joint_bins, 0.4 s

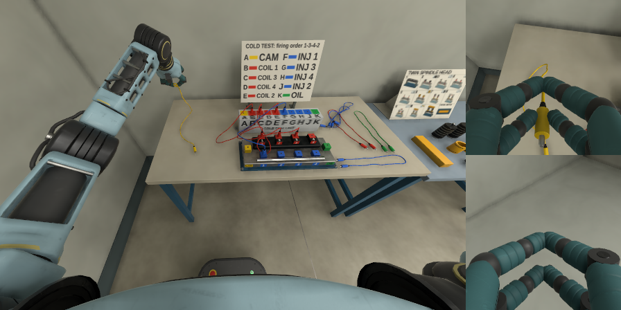R joints 43 71 -1 136 28 -10 105, 396 -172 1544, 51 60 61, -1 -71 70, 0, tips 19 -3 129, 19 6 130, -19 5 130, -19 -5 130. L joints 78 16 -47 53 32 -76 122, 757 206 1155, 67 9 -74, 14 -99 0, 0, tips 19 5 131, 19 -6 131, -19 -13 132, -19 11 132. Torso joints 767. Base. Head -2 52. Camera 129 -4 1460, 61 -2 -79, -4 -100 0

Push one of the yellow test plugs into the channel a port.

129 128 128 128 128 128 128 0 128 128 128 128 128 128 128 128 128 128 128 128 102 126 119 132 99 151 162 0 128 128 128 128 128 128 128 128 128 128 128 128 128 128 128 128 128 128
